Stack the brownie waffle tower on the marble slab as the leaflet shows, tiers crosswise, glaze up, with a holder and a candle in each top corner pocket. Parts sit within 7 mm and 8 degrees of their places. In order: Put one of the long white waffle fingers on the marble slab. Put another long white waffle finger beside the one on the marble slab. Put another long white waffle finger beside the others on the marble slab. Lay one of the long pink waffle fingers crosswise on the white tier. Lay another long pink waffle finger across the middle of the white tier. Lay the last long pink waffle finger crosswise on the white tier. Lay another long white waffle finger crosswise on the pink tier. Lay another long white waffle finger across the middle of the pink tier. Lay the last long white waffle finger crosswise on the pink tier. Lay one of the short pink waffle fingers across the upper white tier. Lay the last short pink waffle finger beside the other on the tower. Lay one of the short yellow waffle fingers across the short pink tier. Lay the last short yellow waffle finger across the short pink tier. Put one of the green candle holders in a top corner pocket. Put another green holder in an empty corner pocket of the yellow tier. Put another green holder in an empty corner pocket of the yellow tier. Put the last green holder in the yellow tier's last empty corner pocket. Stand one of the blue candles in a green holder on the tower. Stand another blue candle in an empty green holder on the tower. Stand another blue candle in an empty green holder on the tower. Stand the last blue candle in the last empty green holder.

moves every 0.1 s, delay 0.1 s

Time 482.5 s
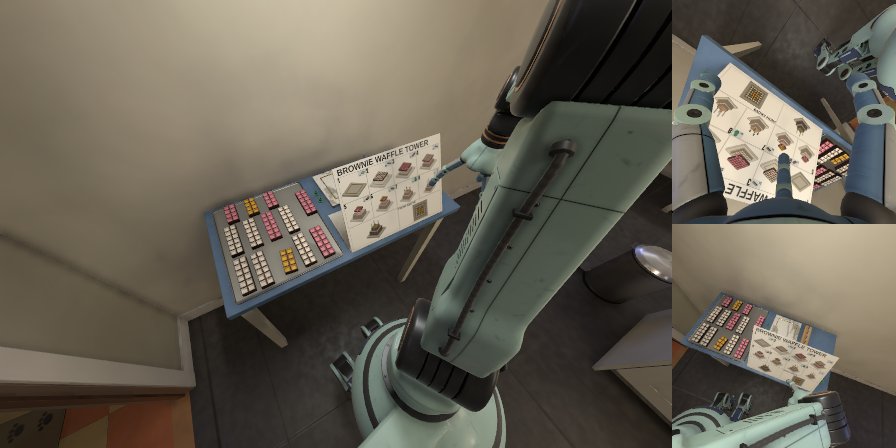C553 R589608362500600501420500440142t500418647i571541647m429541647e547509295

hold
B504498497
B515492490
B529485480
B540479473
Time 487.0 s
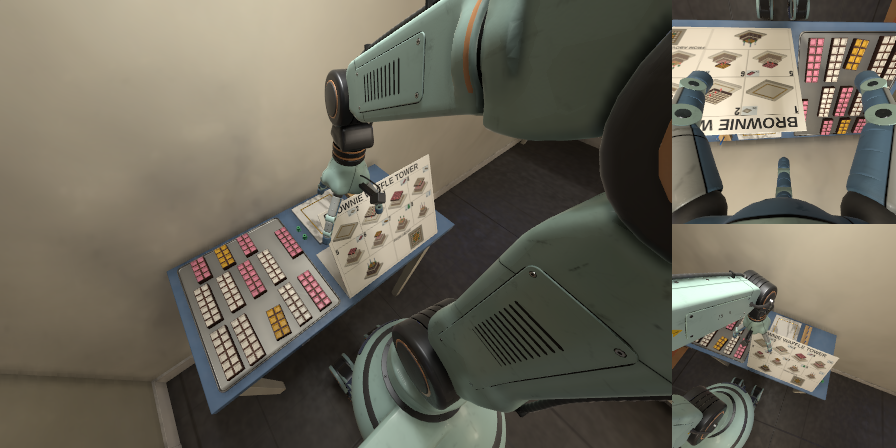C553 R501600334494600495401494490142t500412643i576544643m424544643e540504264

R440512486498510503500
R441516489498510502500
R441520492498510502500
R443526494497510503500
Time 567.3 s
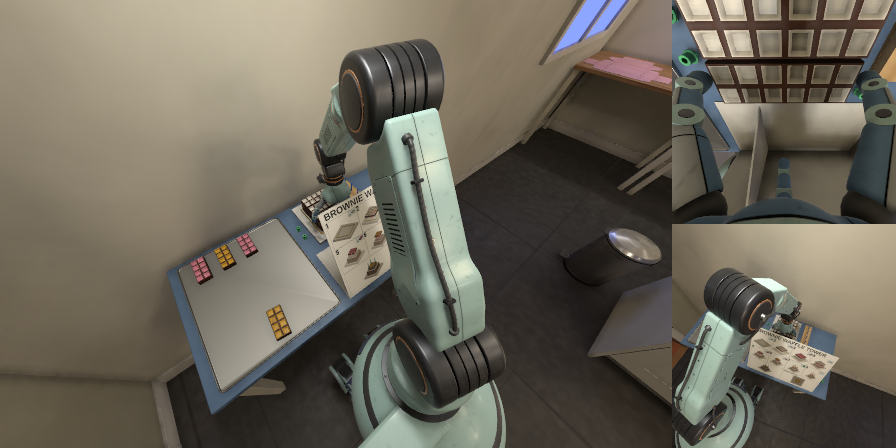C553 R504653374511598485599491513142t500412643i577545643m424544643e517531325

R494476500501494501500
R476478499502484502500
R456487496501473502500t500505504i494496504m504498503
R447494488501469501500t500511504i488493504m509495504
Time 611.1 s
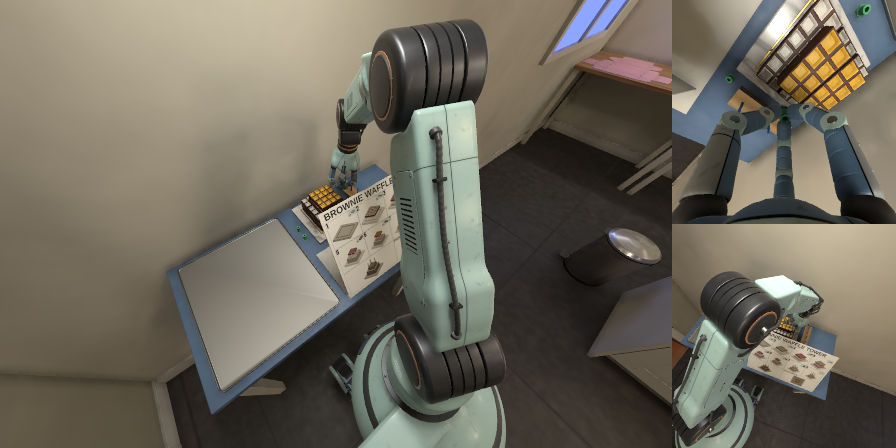C553 R505635394492600503424491565009t500488646i511506646m489507646e525526322

R495505489499509500500
hold
hold
hold
R500503500499502501500
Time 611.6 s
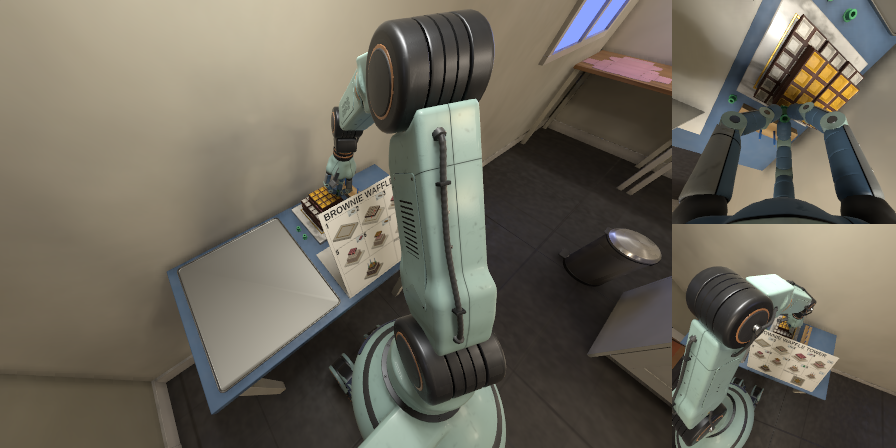C553 R503637390492600503432492573009t500488646i511506646m489507646e524524319

R500506500499503500500
R500507501
R500507501
R500506500
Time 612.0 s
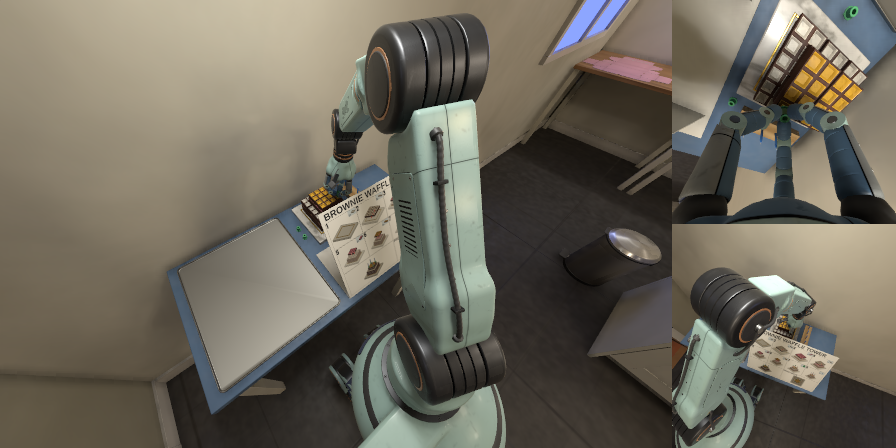C553 R503639390492600503434492575009t500488646i511506646m489507646e524525320

R500504499m505499498
hold
hold
Rt500503499i496498498m503498499
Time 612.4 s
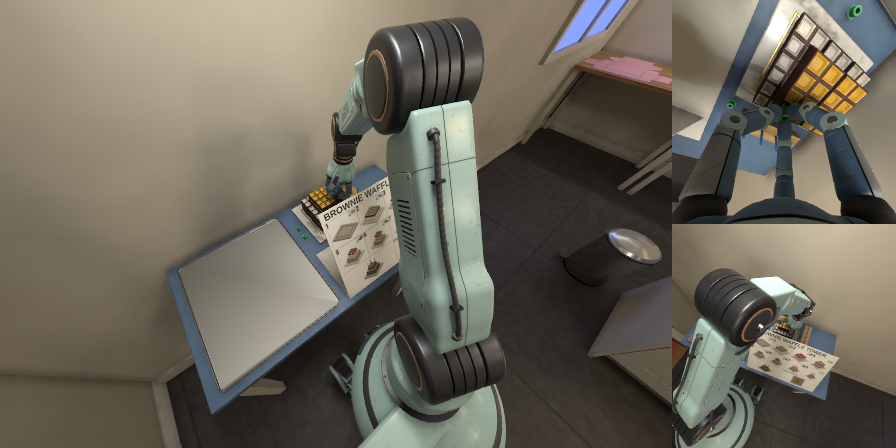C553 R503641390492600503434493575009t500489646i511506646m489507646e524526321

Rt500501499i498499499m501499499
Rt500499500i501501500m499500500
Rt500497500i503502500m497502500
Rt500495500i504502500m496502500
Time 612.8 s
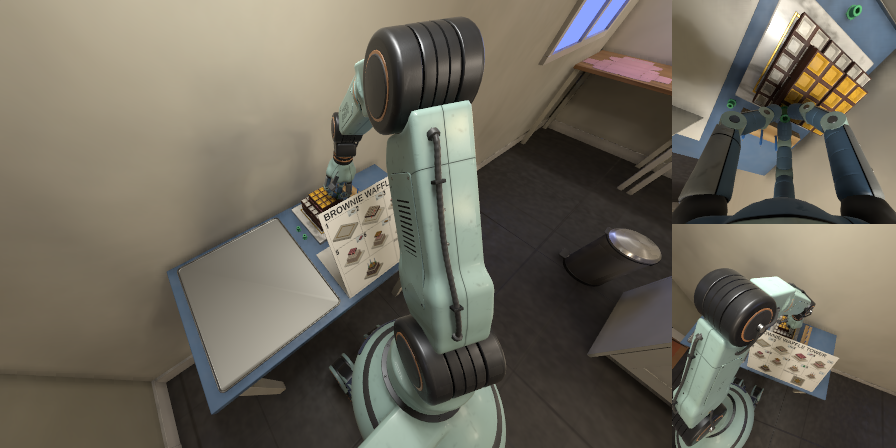C553 R503641390492600503434493575010t500488646i512507647m488507646e524526321

hold
Rt500496500m499501500
Rm499500500
hold
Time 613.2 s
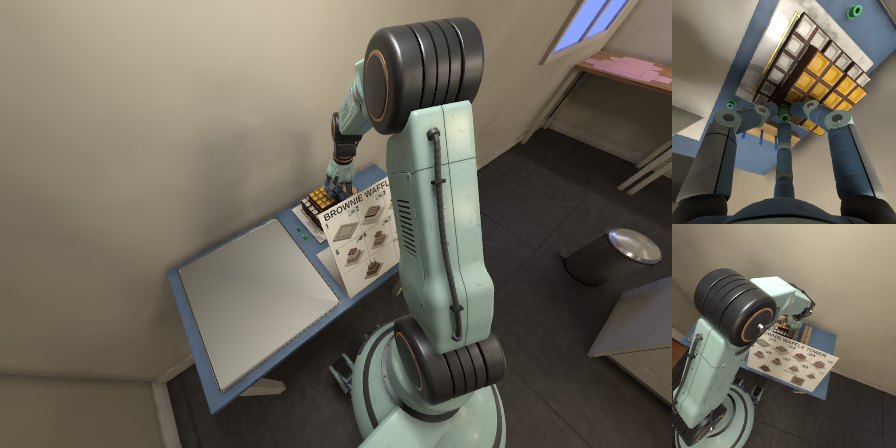C553 R503641390492600503434493575019t500482646i515509647m485509646e524526321

hold
R501488500500502500500m499500501
R506479501499505500500
R523487501498514499500
R540503501497524498500
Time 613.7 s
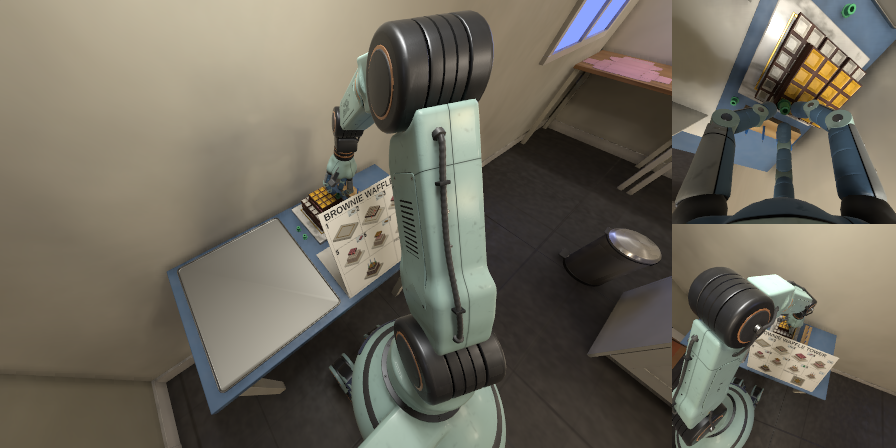C553 R504636390492600503437493577021t500482646i516509647m484509647e525524319

R546519502497528498500
R544531502498529497500
R536540502498529496500
R528544501498528496500
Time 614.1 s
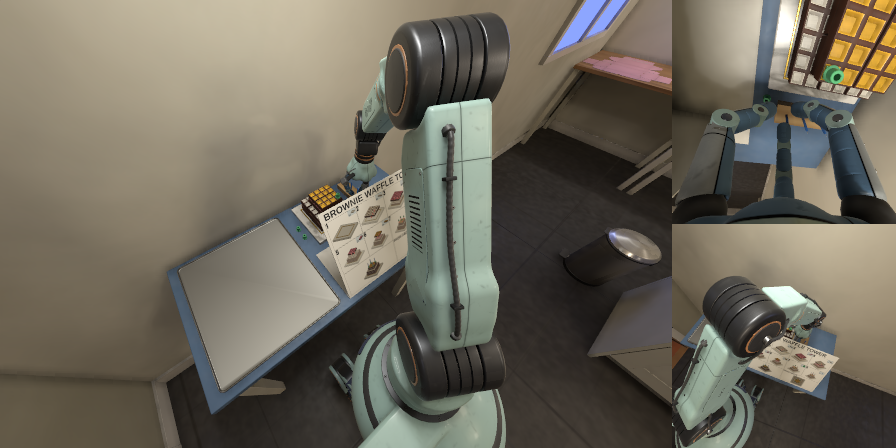C553 R522643391495600501471498596021t500482646i516509647m484509647e530526323

R517539501499522497500
R507529500500515498500
R502516499501508499500
hold
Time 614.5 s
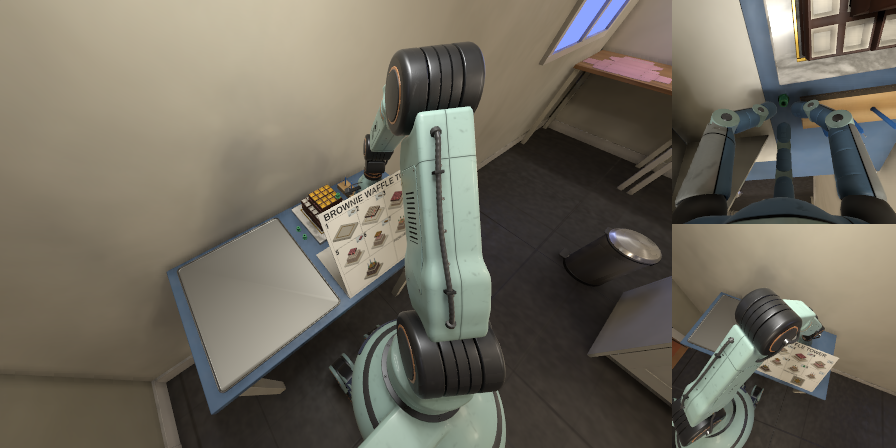C553 R531660391500600499505501600021t500482646i516509647m484509647e532534332

R500500500500500500500
hold
hold
R500505501
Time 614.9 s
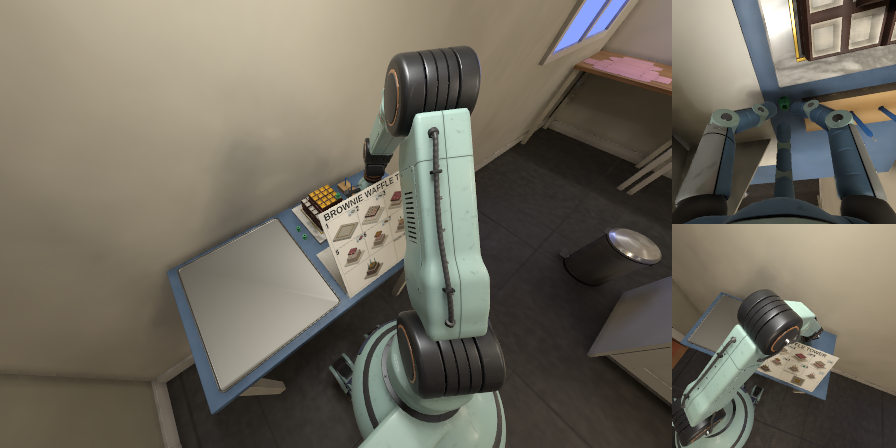C553 R531661391500600500507500600021t500482646i516509647m484509647e532534332

R500511501
R500513501
R500511500
R500509499
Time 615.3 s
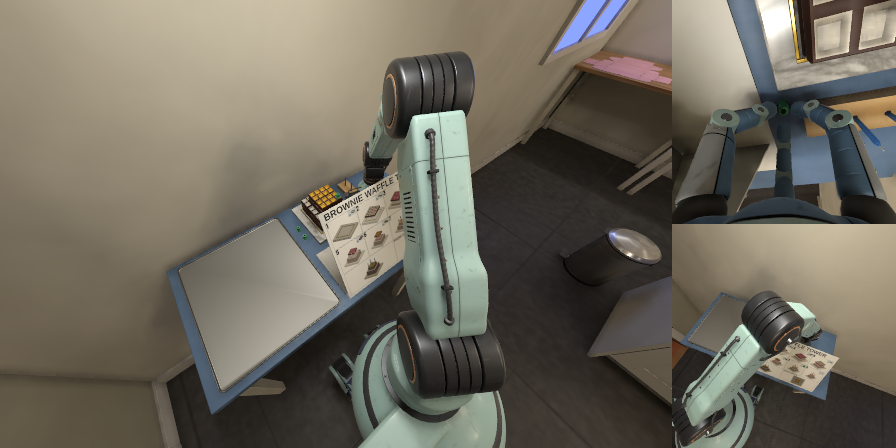C553 R531665392500600500507500600021t500482646i516509647m484509647e532536334

R500506500
R500503500
hold
R500500500
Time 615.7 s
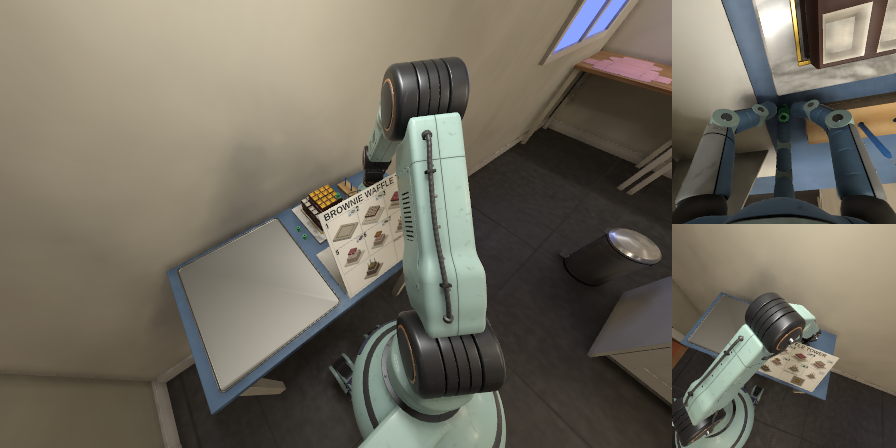C553 R531668392500600500507500600021t500482646i516509647m484509647e531538336

Rt500504500i495497500m505497500
hold
Rt500505500m505497499
Rt500501500i498499499
Rt500504498i494497497m506497497
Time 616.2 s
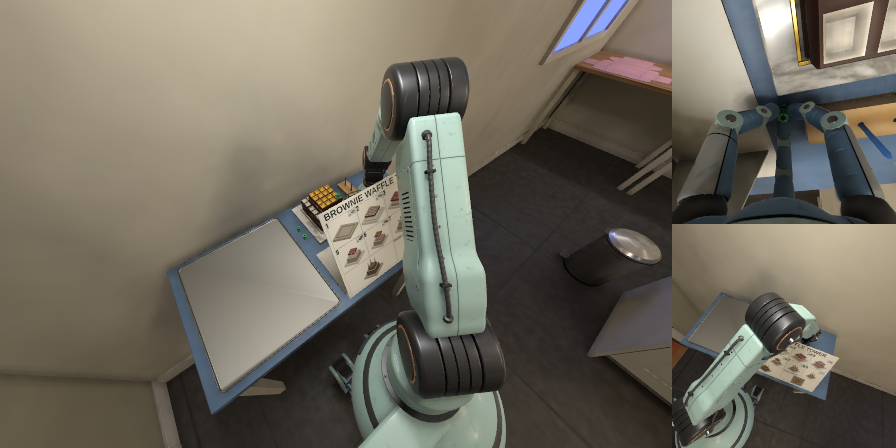C553 R531668392500600500507500600012t500486646i511507647m488507647e531538336

hold
Rm506497497
hold
hold
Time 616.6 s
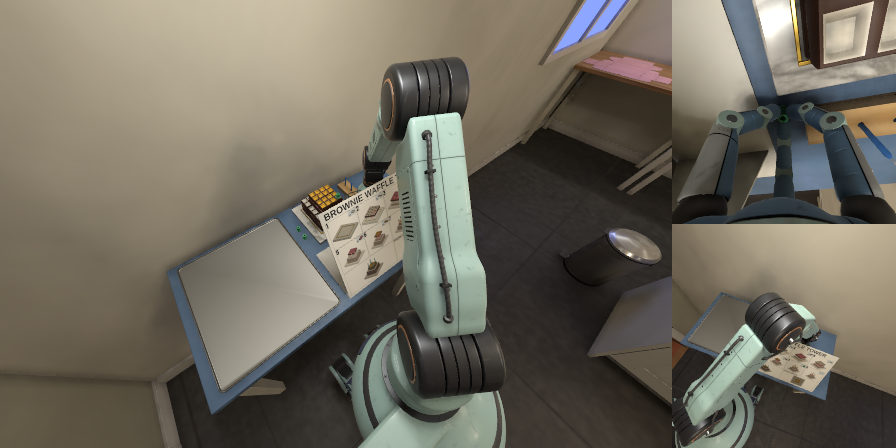C553 R531668392500600500507500600009t500487646i510506646m489506646e531538336

R500486500500501500500
R499470500500502500500
R496454501500503500500
R492444503500505500500
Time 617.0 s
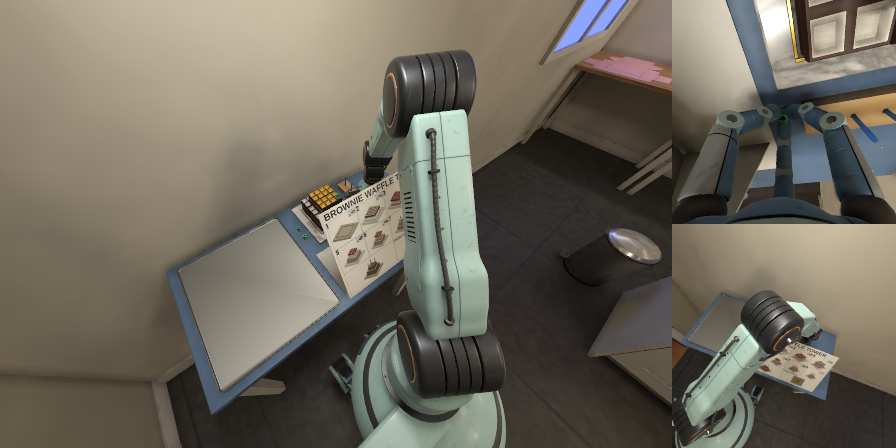C553 R531661392500600500509500600009t500487646i510506646m489506646e532534332

R482442506500506500500
R471447509499505499500
R458463514499505499500
R447479518500506500500
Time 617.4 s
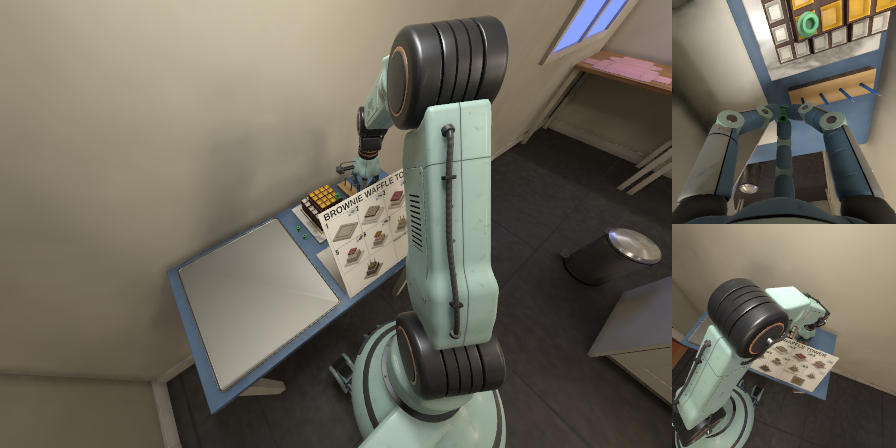C553 R523637394500600500516500599009t500487646i510506646m489506646e530525322

R441492520500505500500
R442501519500505501500
R457512514500504501500
R475519508500503501500m505496498
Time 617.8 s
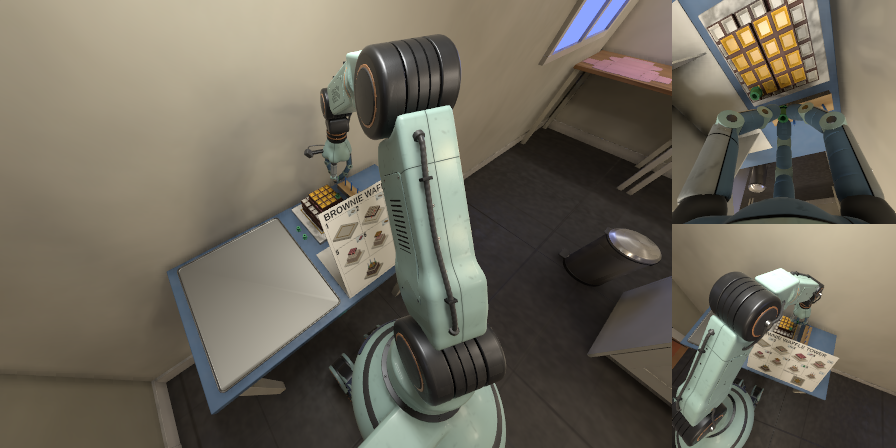C553 R499631402501600500524500597009t500487646i510506646m489506646e520531326

R490514503
hold
hold
hold
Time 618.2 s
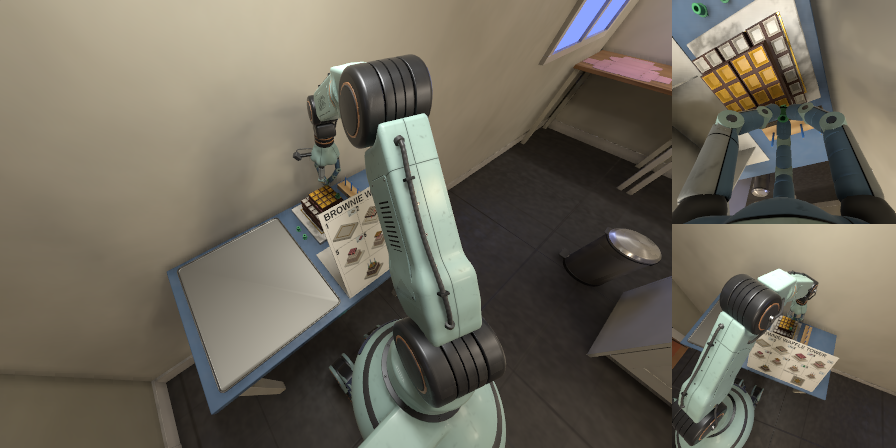C553 R492637404500600500527500596009t500487646i510506646m489506647e517536330

R501504500501502500500
R501508500500503500500
R501509500500502500500
R500508500
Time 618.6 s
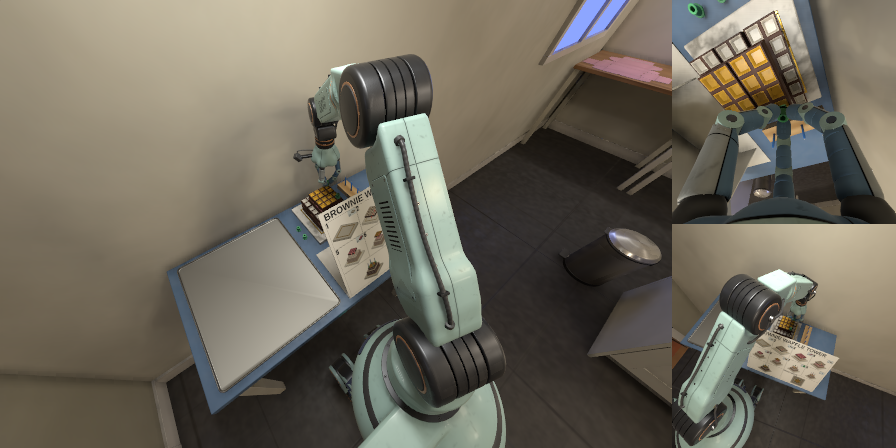C553 R492638404500600500529500596009t500487646i510506646m489506647e517536330

R500505500
R500503500
R500502500
hold
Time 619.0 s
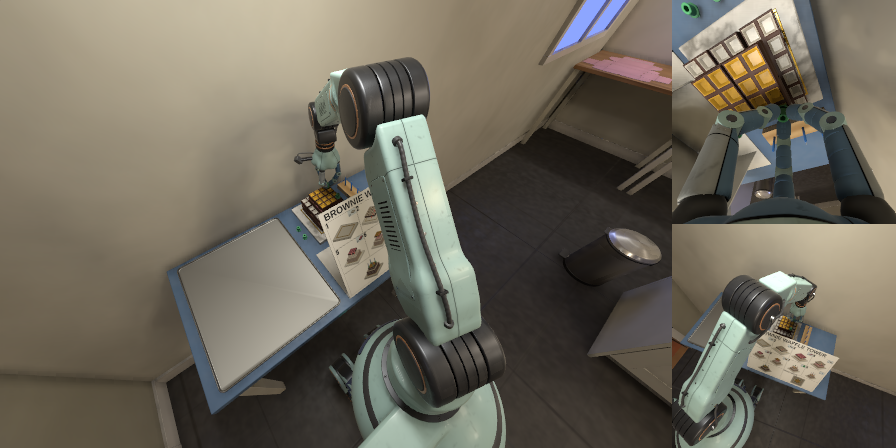C553 R492641404500600500530500595009t500487646i510506646m489506647e516537331

hold
Rt500502499i498499499m503498498
Rt500499500i499500500m501500500
Rt500498500i502501500m498501500
Rt500496500i504502500m496502500
hold
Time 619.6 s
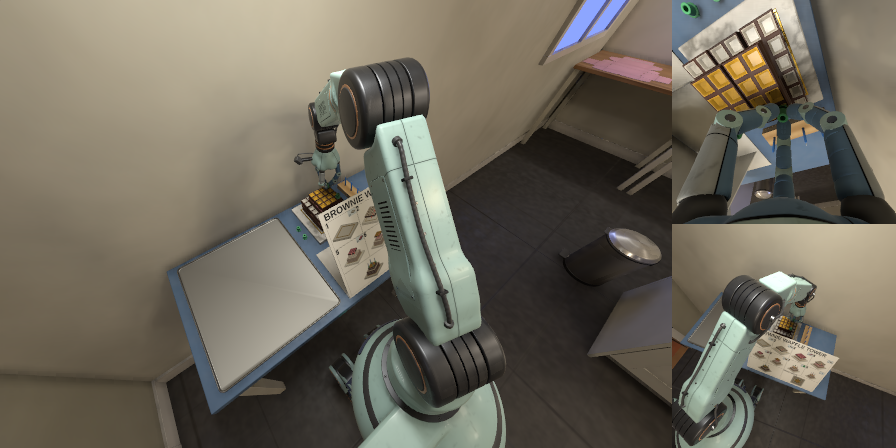C553 R492641404500600500530500595012t500485646i511506646m488507647e516537331

Rt500499500i503502500m496502500
Rt500499500i502502500
hold
Rt500499501
hold
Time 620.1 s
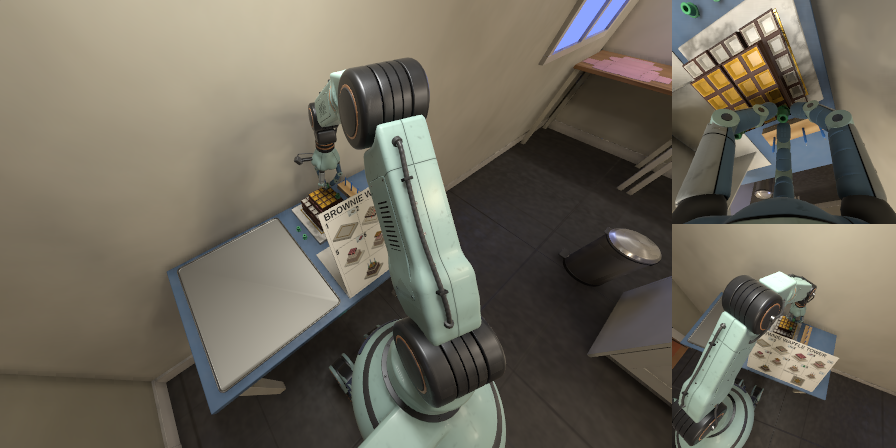C553 R492641404500600500530500595020t500482646i515509646m484509647e516537331

Ri501500501
hold
Ri501500500
R500493499500501500500
R499481497500503500500
R492478485500509500500
R481485464500518500500
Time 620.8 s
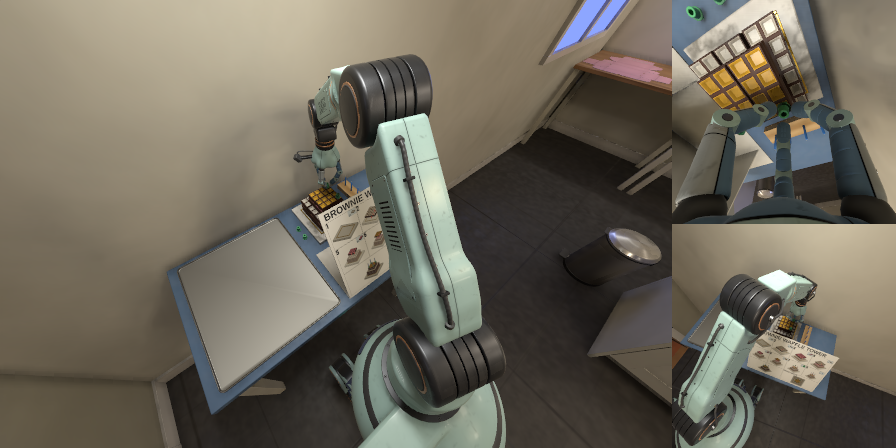C553 R492637403500600500532500595021t500482647i516509646m484509647e517535329

R474493448500524499500
R472499444500526499500
R472509446499526500500
R475522451499526501500
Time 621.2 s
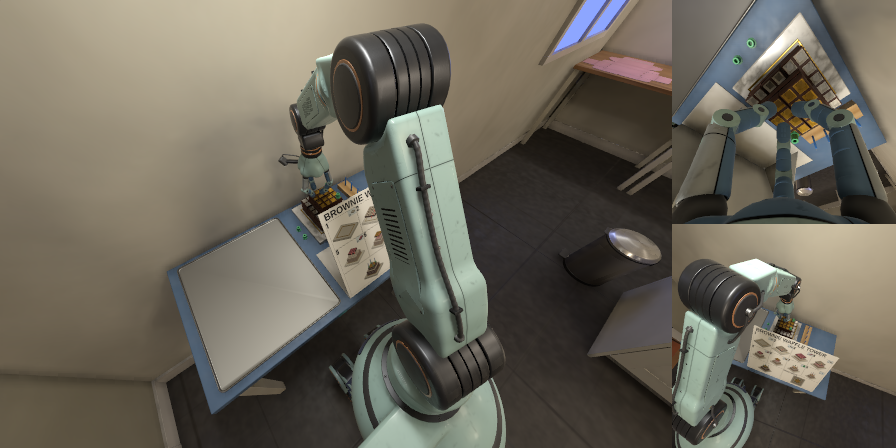C553 R482633384501600501561499579021t500482647i516509646m484509647e514525316

R480536461499526501500
R486549472500526500500
R492551484500523500500
R496541493499518501500
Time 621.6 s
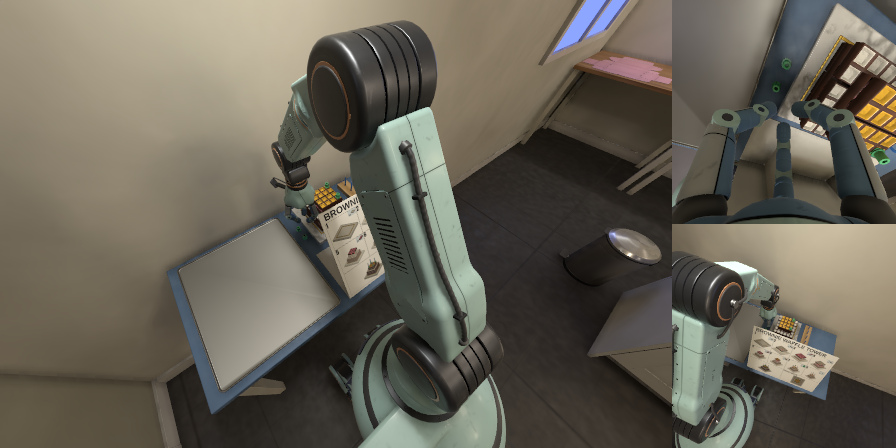C553 R473648366501600501587499550021t500482647i516509646m484509647e508526314

R499526497500511501500
hold
R500502499500501500500
hold
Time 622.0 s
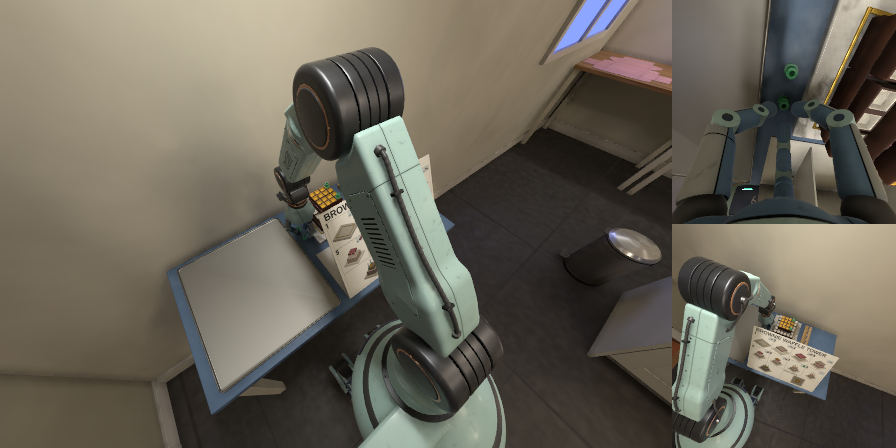C553 R472661364500600500594500533021t500482647i516509646m484509647e504531318

hold
R500505501
R500511501
R500513501
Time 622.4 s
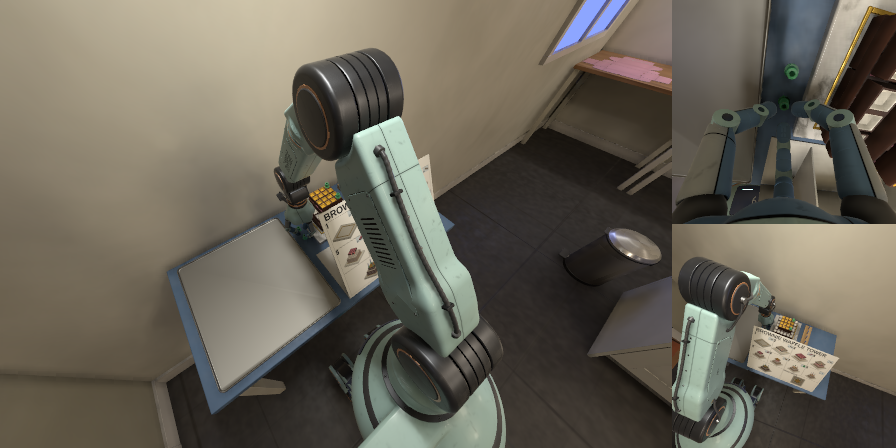C553 R472662364500600500594500533021t500482647i516509646m484509647e504532318

R500511500
R500509500
R500506500
R500503500
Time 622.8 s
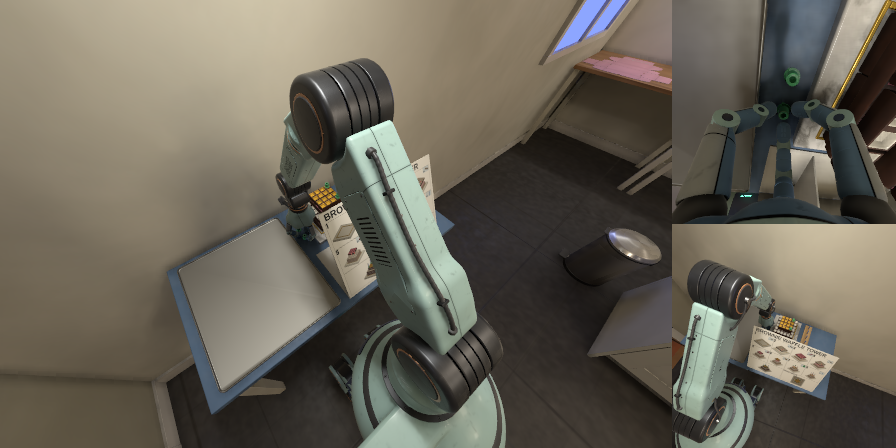C553 R472667364500600500594500533021t500482647i516509646m484509647e502535321

hold
hold
Rt500506500i496498500m505498500
hold
Rt500506500i496498500m505498500
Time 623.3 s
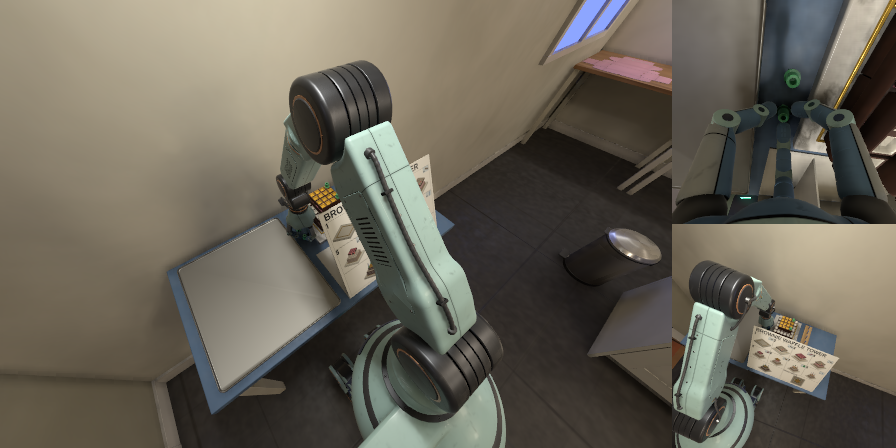C553 R472667364500600500594500533019t500483647i516509646m484509647e502535321

Rt500501500m502499500
Rt500504498i495497498m505497497
Rt500505497i494497497m506496496
hold
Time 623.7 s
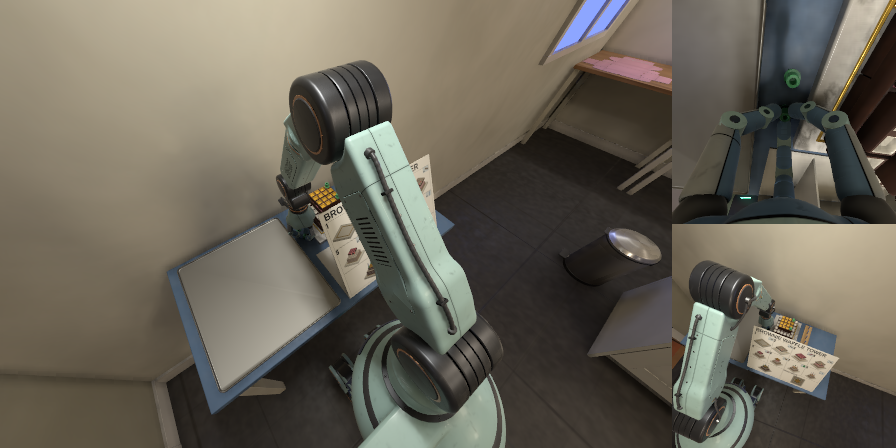C553 R472667364500600500594500533010t500488647i512507646m488507647e502535321

Rm505497498
Rm505498498
hold
Rt500504499i495497498
